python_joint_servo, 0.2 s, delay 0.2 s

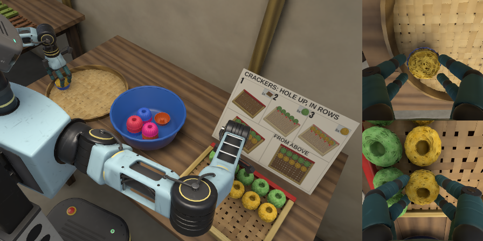R joints 55 109 -70 109 -84 73 17, 316 -528 65, 0 0 -100, -96 28 0, 38, tips 19 -27 131, 19 27 131, -19 25 131, -19 -26 131. L joints 80 61 -87 103 -96 86 -63, 468 279 52, 0 0 -100, -26 -97 0, 50, tips 19 33 131, 19 -34 131, -19 -34 131, -19 34 131. Torso joints 596. Base. Camera -223 -549 908, 62 22 -75, 40 -91 6
right.servo_j([0.955, 1.908, -1.226, 1.901, -1.458, 1.282, 0.291])
right.gripper.move(0.038)
right.move_thumb(0.019, -0.027, 0.131)
right.move_index(0.019, 0.027, 0.131)
right.move_middle(-0.019, 0.025, 0.131)
right.move_ring(-0.019, -0.026, 0.131)
left.servo_j([1.402, 1.069, -1.521, 1.806, -1.670, 1.496, -1.093])
left.gripper.move(0.050)
left.move_thumb(0.019, 0.033, 0.131)
left.move_index(0.019, -0.034, 0.131)
left.move_middle(-0.019, -0.034, 0.131)
left.move_ring(-0.019, 0.034, 0.131)
torso.move(0.596)
base.move(0.000, 0.000, 0.000)

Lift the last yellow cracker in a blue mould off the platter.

right.servo_j([0.931, 1.890, -1.260, 1.892, -1.479, 1.225, 0.297])
right.gripper.move(0.022)
right.move_thumb(0.018, -0.021, 0.130)
right.move_index(0.019, 0.017, 0.129)
right.move_middle(-0.019, 0.016, 0.129)
right.move_ring(-0.019, -0.017, 0.129)
left.servo_j([1.387, 1.067, -1.528, 1.804, -1.683, 1.475, -1.092])
left.gripper.move(0.038)
left.move_thumb(0.019, 0.028, 0.131)
left.move_index(0.019, -0.027, 0.131)
left.move_middle(-0.019, -0.026, 0.131)
left.move_ring(-0.019, 0.026, 0.131)
